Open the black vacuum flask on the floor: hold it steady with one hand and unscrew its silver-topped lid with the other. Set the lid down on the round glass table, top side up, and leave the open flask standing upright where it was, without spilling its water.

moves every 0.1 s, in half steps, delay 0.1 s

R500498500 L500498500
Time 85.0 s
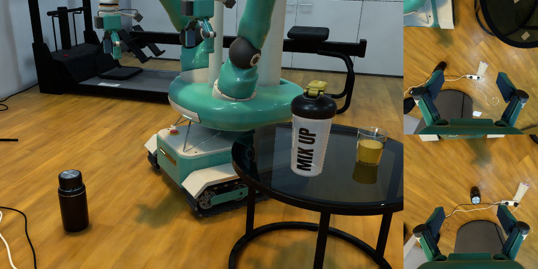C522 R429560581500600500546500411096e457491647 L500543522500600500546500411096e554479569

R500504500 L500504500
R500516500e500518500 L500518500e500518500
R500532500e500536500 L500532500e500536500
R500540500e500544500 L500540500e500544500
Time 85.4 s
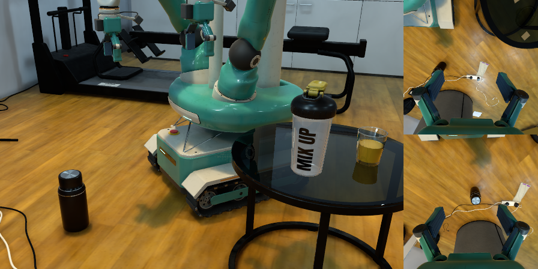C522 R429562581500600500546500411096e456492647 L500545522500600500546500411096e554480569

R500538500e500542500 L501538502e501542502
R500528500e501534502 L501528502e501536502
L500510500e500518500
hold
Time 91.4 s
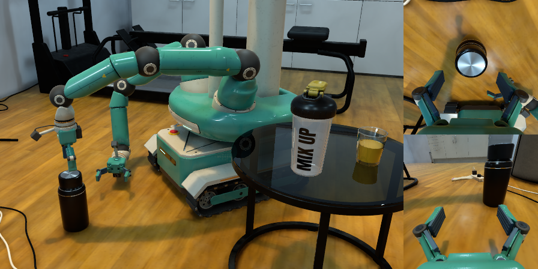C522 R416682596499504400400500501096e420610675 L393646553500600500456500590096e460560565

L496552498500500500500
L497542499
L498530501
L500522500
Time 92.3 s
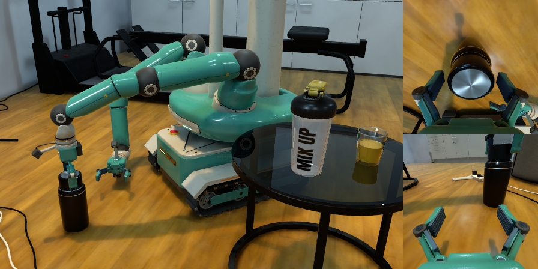C522 R416682596499504400400500501096e420610675 L392659553500600500456500590096e459577568

hold
hold
hold
hold
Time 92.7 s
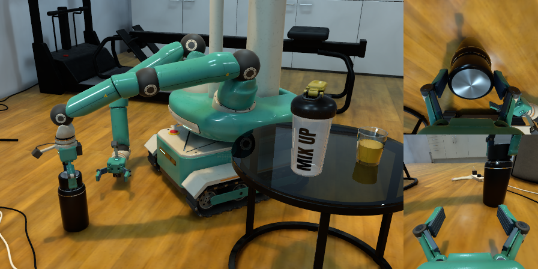C522 R416682596499504400400500501096e420610675 L392659553500600500456500590077e459578568

hold
hold
hold
L502498499
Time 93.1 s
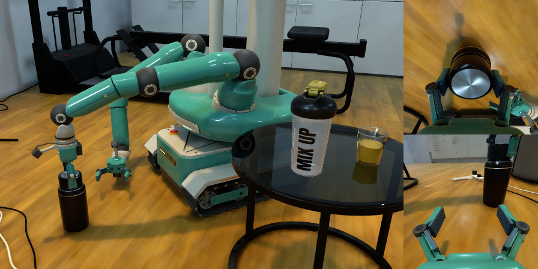C522 R416682596499504400400500501096e420610675 L392659553500600500456500590074e459578568

hold
hold
L503488501500502500500
L505476504500506500500
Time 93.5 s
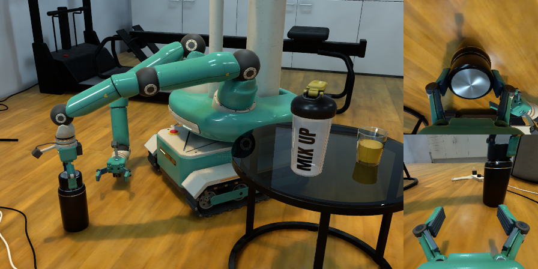C522 R416682596499504400400500501096e420610675 L392659553500600500456500590074e459577568

L513464513500512500500
L523460523498516501500
L540466537500520500500
L554476547502526499500
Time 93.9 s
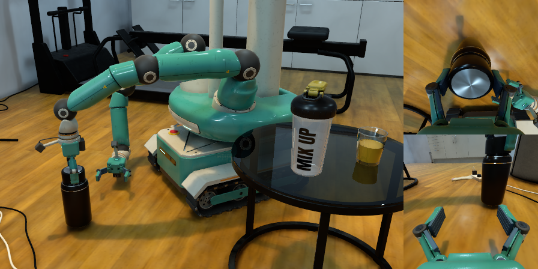C522 R416682596499504400400500501096e420610675 L395655556500600499464500593074e459564565

L563486556502530499500
L567494558501530497500
L559500553501528497500
L548506541501524497500
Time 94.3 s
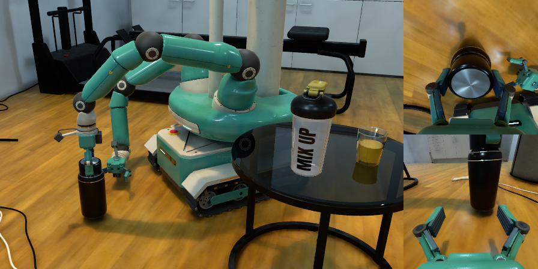C522 R416682596499504400400500501096e420610675 L408653567499600500484500599074e462547564

L533514529500518500500
L520520518500512500500
L510516508
L504508502502502499500
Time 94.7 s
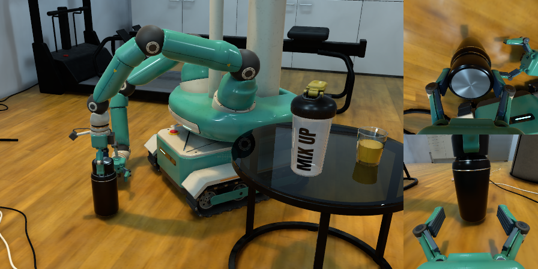C522 R416682596499504400400500501096e420610675 L416658574500600500499500600074e463545566

hold
L500496500
hold
hold
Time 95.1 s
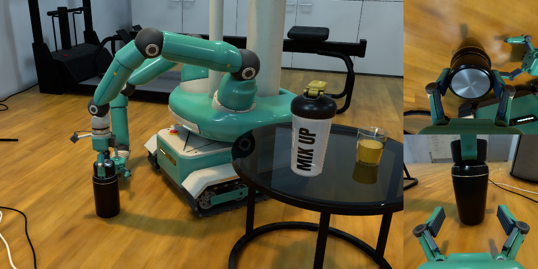C522 R416682596499504400400500501096e420610675 L416659574500600500500500600074e462546566

R498504489
R500514477504502500500
R501520467509502499500
R500524461512500500500
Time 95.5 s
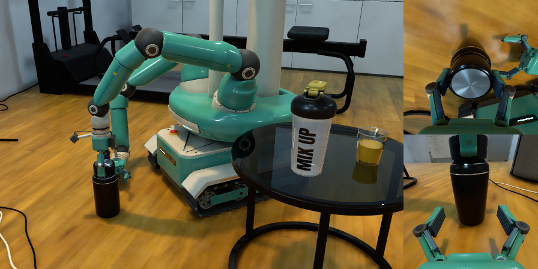C522 R416683594499505400400500501096e421611673 L416659574500600500500500600074e462546566

R501520451510500501500
R499514443507500500500
R500506444
R498500450
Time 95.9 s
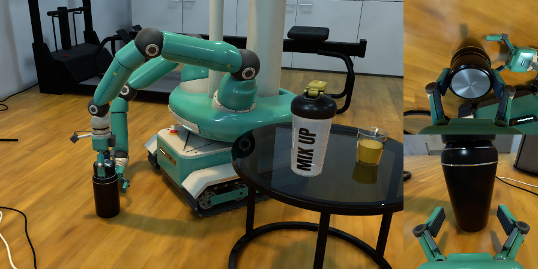C522 R416688583499512401400500501096e424613664 L416659574500600500500500600074e462546566

R499496459
R499496466
R500496477
R501496486
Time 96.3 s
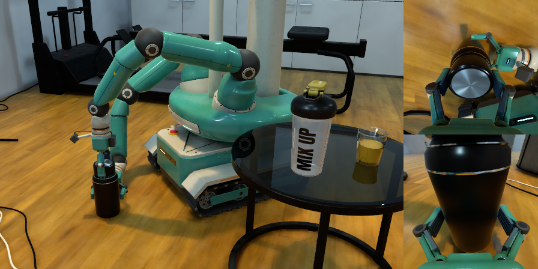C522 R416688574499512401400500501096e427614656 L416659574500600500500500600074e462546566

R500498493
hold
hold
R501496502500500500477
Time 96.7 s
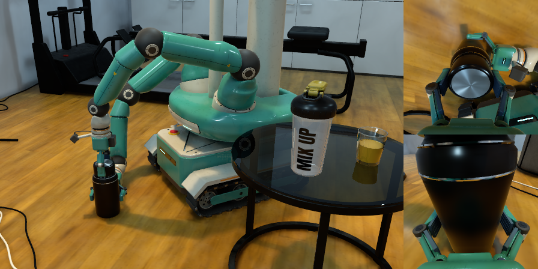C522 R416688571499512401400500501096e428614654 L416659574500600500500500600074e462546566

hold
hold
hold
hold
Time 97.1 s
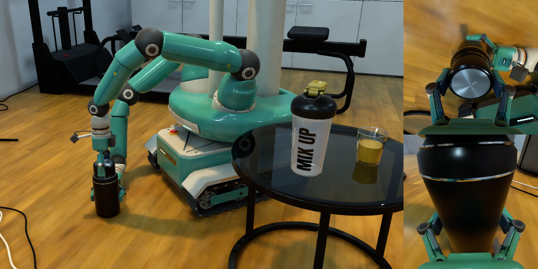C522 R416688572499512401400500501090e427614654 L416659574500600500500500600074e462546566

hold
hold
hold
L500494500500472500500
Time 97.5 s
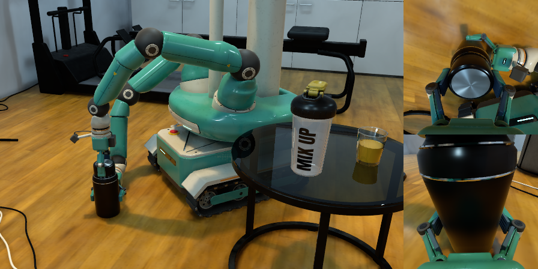C522 R416688572499512401400500501089e427614654 L416659574500600500500500600074e462546566

L500494500500440500500
L497494499498408501500
L499494498498390501500
L500494500500386500500
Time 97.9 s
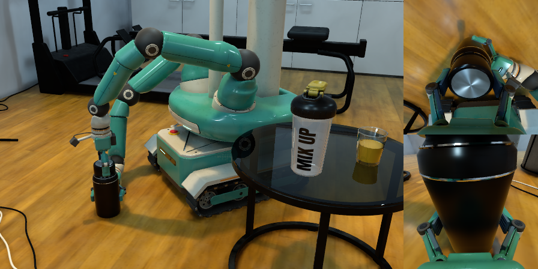C522 R416688572503512401400500497089e428615655 L416659574500600500465500594074e462546566

L500494500500388500500
L500494500500392500500
L500494500500394500500
L500494500500394500500
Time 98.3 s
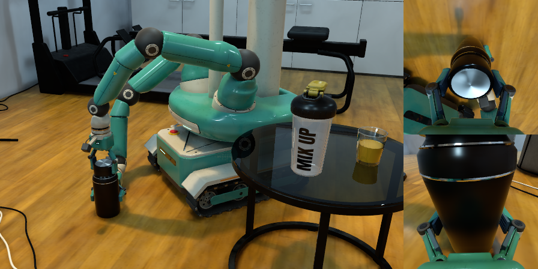C522 R416688572499512401400500501089e428614654 L416659574500600500404500527074e462546566

L500494500500392500500
L500494500498392501500
L500494500498392501500
L500494500500394500500
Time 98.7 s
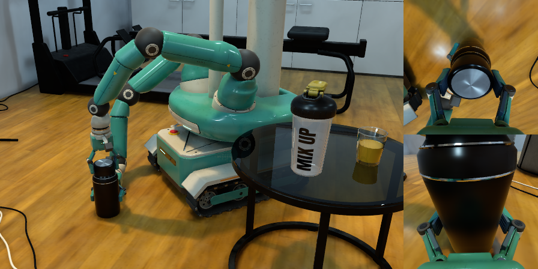C522 R416688572499512401400500501089e428614654 L416659574500600500414500449074e462546566

L500494500500394500500
L500494500500392500500
L500494500500392500500
L500494500500392500500
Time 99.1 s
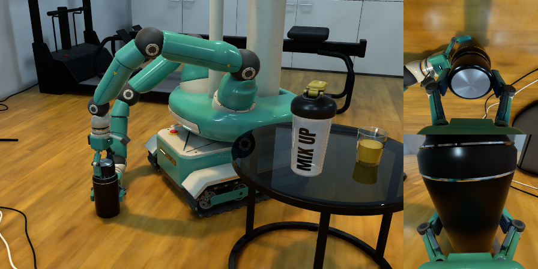C522 R416688572499512401400500501089e428614654 L416659574500600500477500403074e462546566

L500494500500392500500
L500494500500394500500
L500494500500394500500
L500494500500392500500
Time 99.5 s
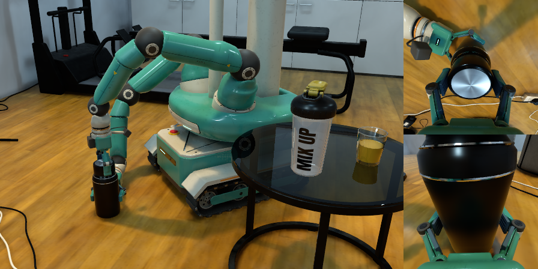C522 R416688572499512401400500501089e428614654 L416659574500600500554500416074e462546566

L500494500500392500500
L500494500500394500500
L500494500500394500500
L500494500500392500500
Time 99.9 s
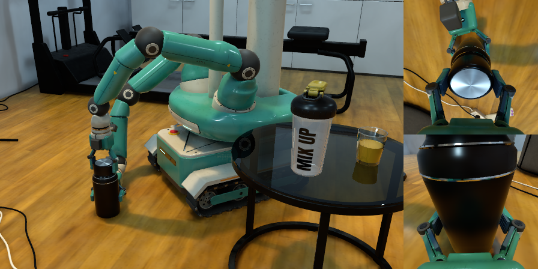C522 R416688572499512401400500501089e428614654 L416659574500600500598500481074e462546566

L500494500500392500500
L500494500500392500500
L500494500500396500500
L500494500500408500500
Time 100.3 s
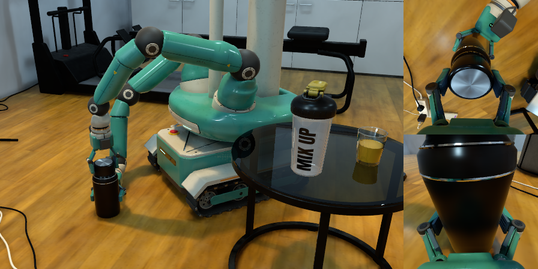C522 R416688572499512401400500501089e428614654 L416658574500600500582500558074e462545566

L500498500500426500515
L500498500500458500500
hold
hold
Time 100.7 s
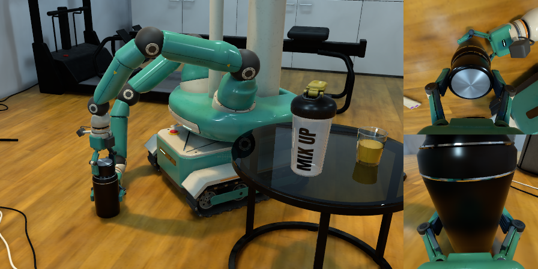C522 R416688572499512401400500501089e428614654 L416658574500600500550500587075e462546566

hold
hold
L502498499500504500500
L502498499500528500500
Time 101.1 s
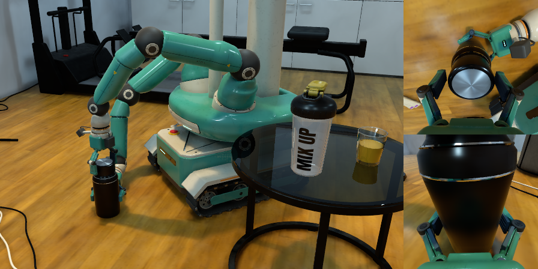C522 R416688572499512401400500501089e428614654 L416659574500600500550500587089e462546566

L500496500500558500500
L501496502500582500500
L501496502500598500500
L500498500500606500500
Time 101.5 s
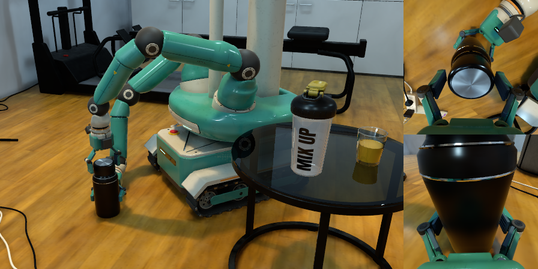C522 R416688572499512401400500501089e428614654 L416659574500600500584500554089e462546566

L500496500500606500500
L500498500500606500500
L500498500500606500500
L500498500500606500500
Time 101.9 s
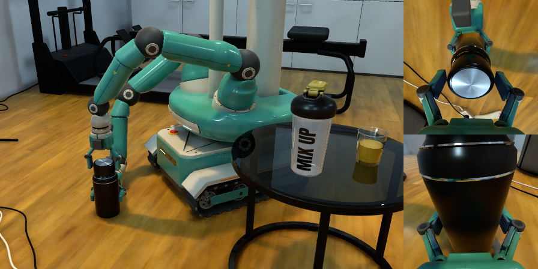C522 R416688572499512401400500501089e428614654 L416659574500600500597500477089e462546566

L500496500500606500500
L500496500500606500500
L500496500500602500500
L500496500500590500500
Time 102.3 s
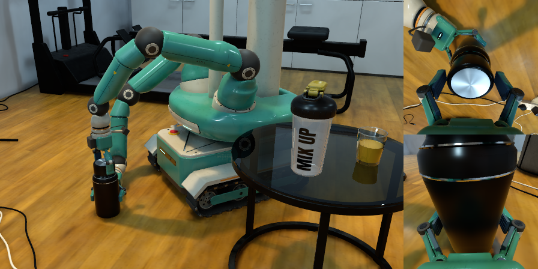C522 R416688572499512401400500501089e428614654 L416658574500600500551500414089e462546566

L500498500500572500500
L500498500500542500500
hold
hold
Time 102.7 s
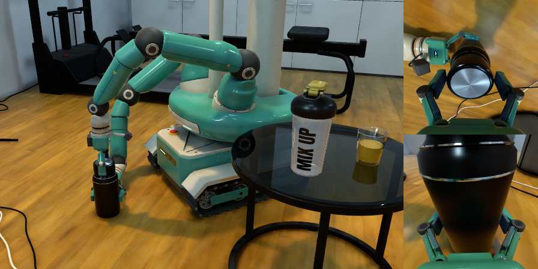C522 R416688572499512401400500501089e428614654 L416659574500600500511500401089e462546566

L500496500500498500470
hold
hold
hold
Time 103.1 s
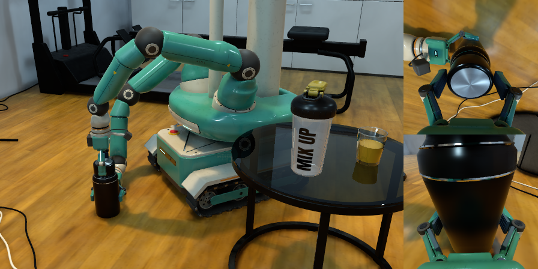C522 R416688572499512401400500501089e428614654 L416658574500600500511500401082e462546566

hold
L502498499
hold
hold
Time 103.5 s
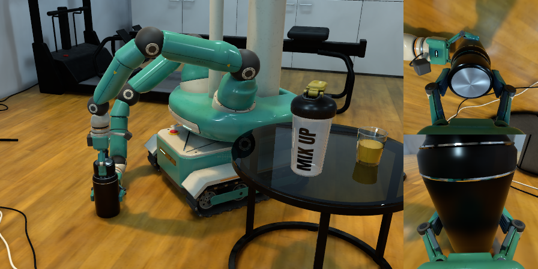C522 R416688572499512401400500501089e428614654 L416658574500600500511500401075e462546566

L502498499500496500500
L502498499500472500500
L500498500500442500500
L500498500500418500500
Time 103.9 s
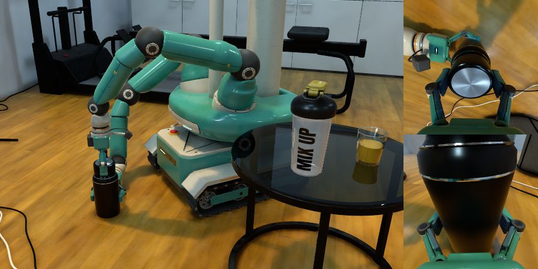C522 R416688572499512401400500501089e428614654 L416658574500600500525500403075e462545566

L500498500500402500500
L500498500500396500500
L500498500500394500500
L500498500500392500500
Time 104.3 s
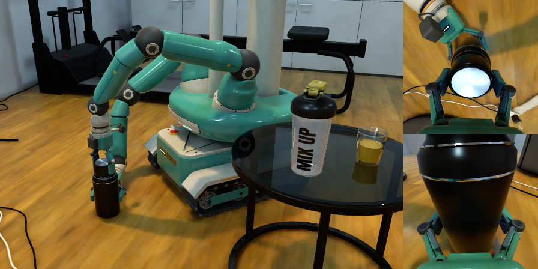C522 R416688572499512401400500501089e428614654 L416658574500600500583500445075e462545566

L500498500500392500500
L500498500500394500500
L500498500500394500500
L500498500500394500500
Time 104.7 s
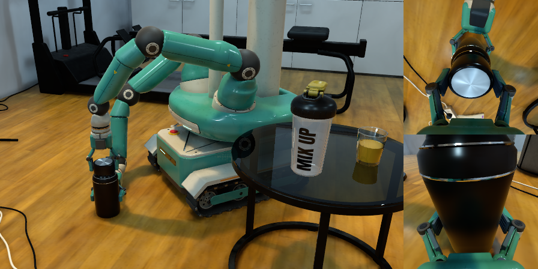C522 R416688572499512401400500501089e428614654 L416658574500600500598500521075e463545566

L500498500500396500500
L500498500500408500500
L498496501500428500500
L498488501500460500500
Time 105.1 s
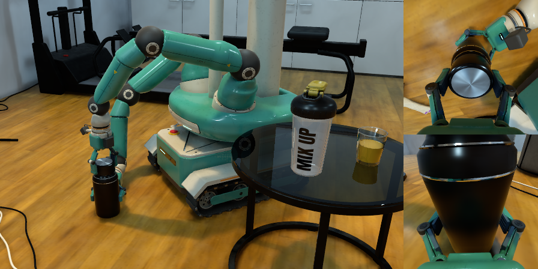C522 R416688572499512401400500501089e428614654 L416658574500600500559500581075e463545566

L500480500500486500500
L500482500
hold
hold
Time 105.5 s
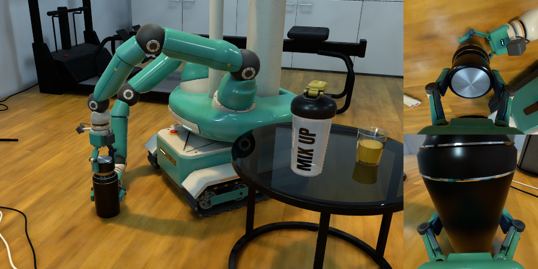C522 R416688572499512401400500501089e428614654 L416656574500600500549500587074e463543566

L500480500
L500464500
L500446500
L505436497
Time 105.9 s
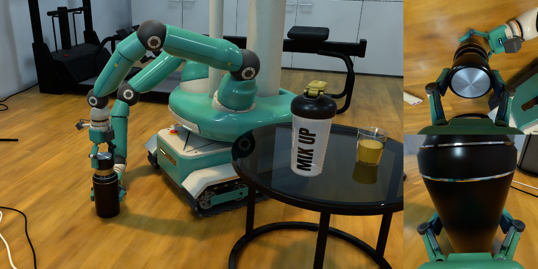C522 R416688572499512401400500501089e428614654 L416652574500600500549500587074e464540566

L513424487
L529422474
L546428456
L561440443
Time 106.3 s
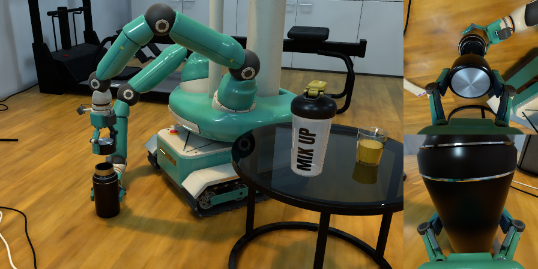C522 R416688572499512401400500501089e428614654 L419637571500600500549500587074e471528564

L569446436
L570448433
L570450433
L571452432
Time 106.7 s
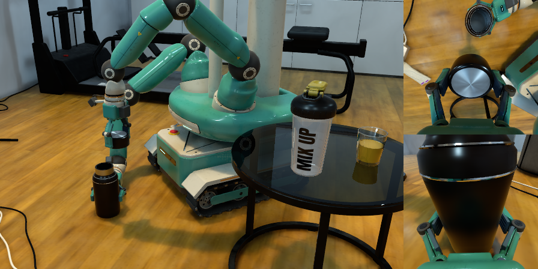C522 R416688572499512401400500501089e428614654 L435624556499600501549500587074e485516555

L572452434
L571450435
L571450435
L573450436
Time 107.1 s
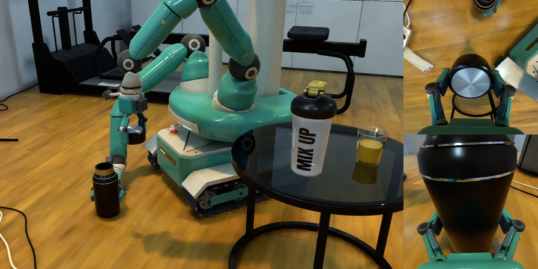C522 R416688572499512401400500501089e428614654 L451613542499600501549500587074e502507549

L576450439
L577448441
L580448446
L581448452
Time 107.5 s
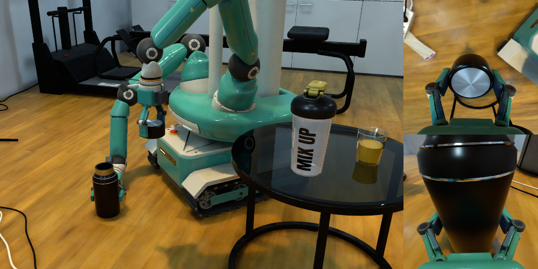C522 R416688572499512401400500501089e428614654 L468603528499600501549500587074e519501548

L587450463
L593452477499500498500
L596460494
L600470508
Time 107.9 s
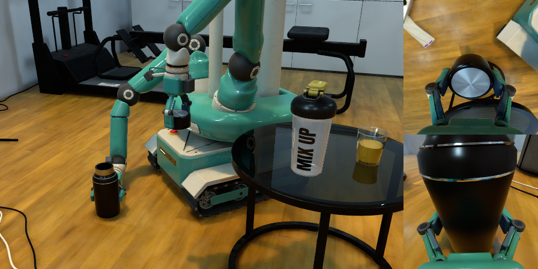C522 R416688572499512401400500501089e428614654 L487593521499600500550500587074e536495553

L603482502
L604492487
L604502476
L602508468
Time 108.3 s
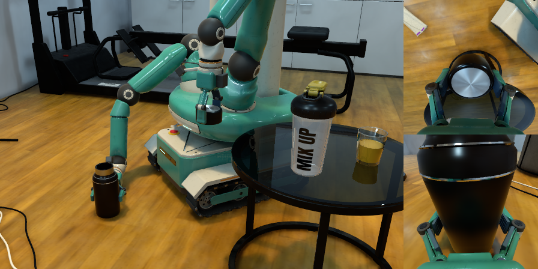C522 R416688572499512401400500501089e428614654 L510590520499600500549500587074e549491564

L600512462
L597512459
L585512464
L573510466
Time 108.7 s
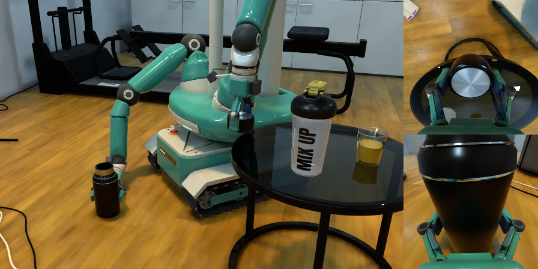C522 R416688572499512401400500501089e428614654 L531593513499600501549500587074e551490566

L562508471
L550508475
L535506481
L523502488
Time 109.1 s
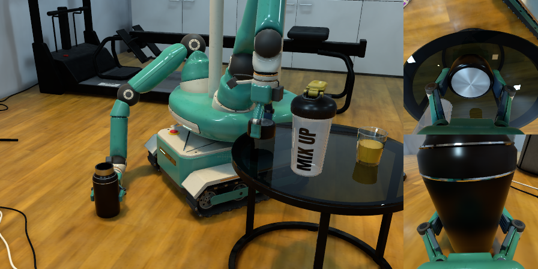C522 R416688572499512401400500501089e428614654 L544595507500600500549500587074e551492563

L511500496
hold
hold
hold
L500508500
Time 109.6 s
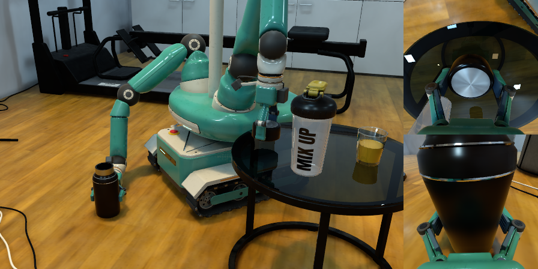C522 R416688572499512401400500501089e428614654 L546595506500600500549500587074e551492562

L500520500
L502524499
L501520502
L501516502
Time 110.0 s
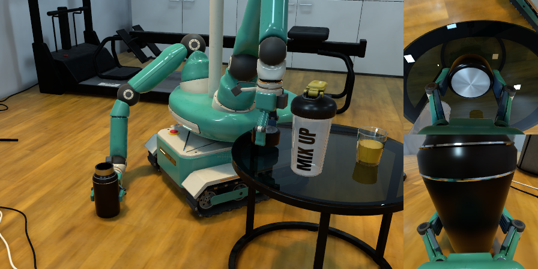C522 R416688572499512401400500501089e428614654 L546600506500600500549500587074e551493559

L500510500
L500506500
L500502500
L500502500
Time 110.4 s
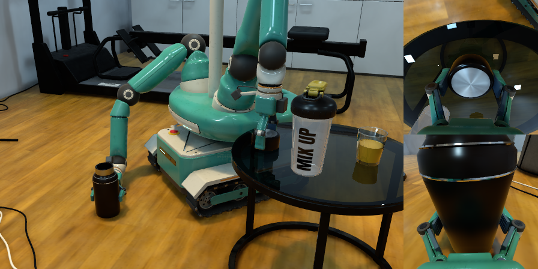C522 R416688572499512401400500501089e428614654 L546602506500600500549500587075e551494557

hold
hold
R500498500500500500510 L501502502500500500521
hold
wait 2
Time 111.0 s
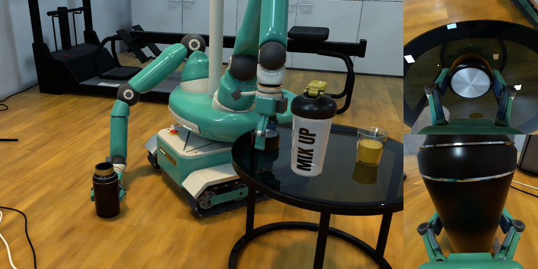C522 R416688572499512401400500501090e428614654 L546603506500600500550500587079e551494557

hold
hold
R500496507 L500488500
R500496519 L500470500
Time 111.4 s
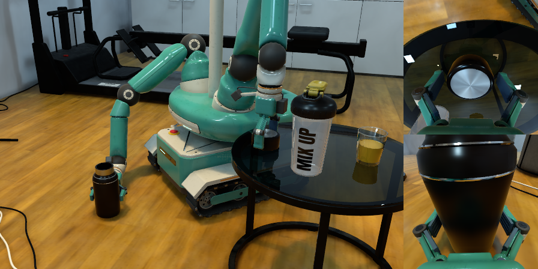C522 R416688572499512401400500501096e428615654 L546603506500600500550500587096e551494557

R500498532 L494450501
R501498546 L485438506
R500496558 L462446518
R502494566498500501500 L429468533
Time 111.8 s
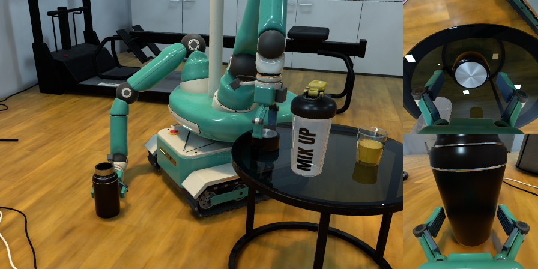C522 R416688578498512401400500502096e425614660 L544594507500600500549500587096e551491563

R500490567494500501500 L406486542
R501482560488500500500 L399490546
R501476548488498500500 L399492546501502502500
R503476536493498500500 L398494544501506502500
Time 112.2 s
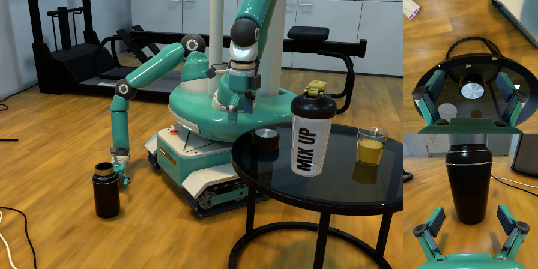C522 R416686593498508400400500502096e422613672 L526589515501600500550500587096e552490568

R499480522496500500500 L394498537501506502500
R501490509 L391504527501506502500
L391512511501508502500
L394522493501508502500
